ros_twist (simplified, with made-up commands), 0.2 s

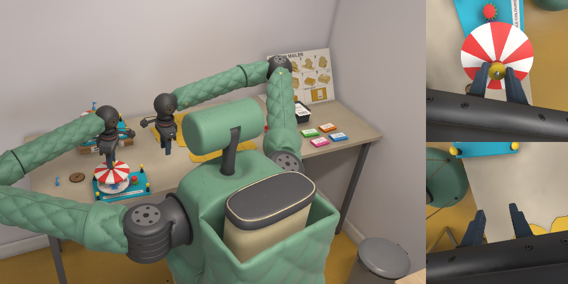R 568 -82 152, 0 0 -100, 99 -11 0, 40. L 607 137 138, 0 0 -100, -79 62 0, 27. Camera -625 568 1155, 65 -49 -58, -56 -83 6

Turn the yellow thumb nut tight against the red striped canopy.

right_twist: {linear: {x: 0.001, y: 0.002, z: 0.000}, angular: {x: 0.00, y: 0.00, z: 0.00}}
right_gripper: {position: 0.040}
left_twist: {linear: {x: -0.001, y: 0.002, z: 0.000}, angular: {x: 0.00, y: 0.00, z: -2.06}}
left_gripper: {position: 0.023}
